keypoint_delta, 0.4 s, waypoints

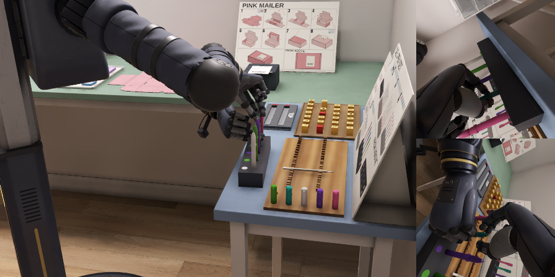R 108 487 1273, 47 87 -15, 30 1 96, 20, tips 15 29 124, 24 64 125, 6 64 125, -10 40 65, -21 39 60. L 111 547 1273, 93 26 -27, 28 0 96, 0, tips 16 -38 123, 16 -53 125, 7 -45 63, -10 -43 56, -22 -42 51. Base. Camera 615, -2 39 92, 100 5 0

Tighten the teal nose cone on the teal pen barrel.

R497486500500498496503498505t500500500i500500500m500500500r500501501l501499499 L497501501499500499499500499t500503500i501498500m500500500r500500500l500500500 B500500500
